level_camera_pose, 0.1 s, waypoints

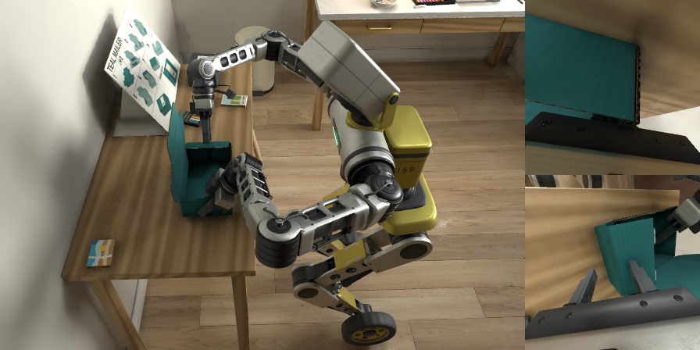R -173 908 996, 4 81 -58, 5 -58 -81, 58. L -170 959 758, -62 78 -3, 6 1 -100, 14. Base. Camera 985, 0 73 68, 100 0 0
R457727499504581442505442419058 L458740440438578497506501400014 B500500500

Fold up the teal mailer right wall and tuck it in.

R457728498504583444505444417058 L458741439437577497506500400014
